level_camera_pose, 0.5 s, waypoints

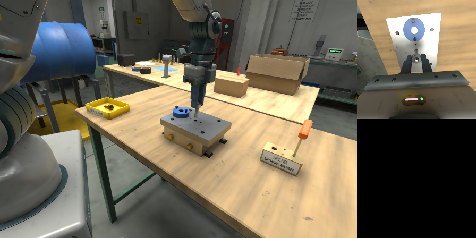R 70 207 526, 0 100 0, 65 0 76, 25. Base. Camera 342, 2 46 89, 100 -4 0
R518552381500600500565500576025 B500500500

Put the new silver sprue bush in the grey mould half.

R517556381500600500565500576000
